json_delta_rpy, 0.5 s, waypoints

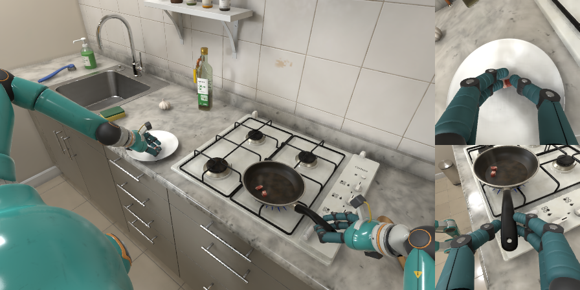R 535 -329 993, 28 71 -65, 93 -37 -1, 17, tips 0 -18 145, 12 17 146, -12 16 146. L 540 315 925, 75 5 -66, -22 -92 -33, 5, tips 0 12 145, 12 -6 146, -12 -13 147. Camera 50 -379 1540, 63 50 -60, 63 -77 1

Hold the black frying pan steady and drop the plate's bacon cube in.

{"right": {"position": {"x": 0.5, "y": 0.6, "z": -0.2}, "rotation": {"roll": -0.1, "pitch": 0.0, "yaw": 0.0}, "grip": 0.02, "thumb": {"thumb_x": 0.0, "thumb_y": 8.1, "thumb_z": -3.0}, "index": {"index_x": 0.0, "index_y": -6.4, "index_z": -1.9}, "middle": {"middle_x": 0.0, "middle_y": -5.5, "middle_z": -2.0}}, "left": {"position": {"x": -0.7, "y": 2.6, "z": 11.7}, "rotation": {"roll": 0.2, "pitch": 0.5, "yaw": 0.3}, "grip": 0.00, "thumb": {"thumb_x": 0.0, "thumb_y": -0.8, "thumb_z": 0.1}, "index": {"index_x": 0.0, "index_y": -0.8, "index_z": -0.1}, "middle": {"middle_x": 0.0, "middle_y": 4.6, "middle_z": -1.1}}}
